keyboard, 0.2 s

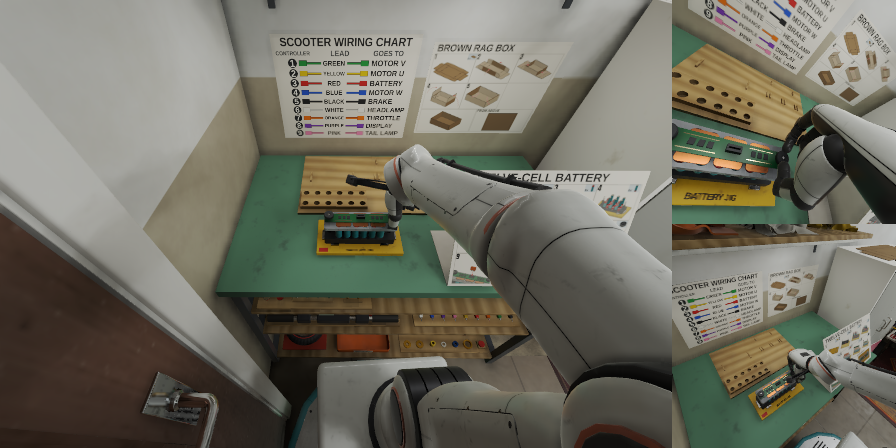R 161 538 501, 1 100 3, 35 -3 94, 7, tips 22 47 154, 27 87 156, 9 64 89, -14 61 79, -31 59 72. Base. Camera 636, 0 75 66, 100 0 0

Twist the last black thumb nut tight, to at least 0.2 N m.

> x7 thumb -9 -18 9 index -2 14 7
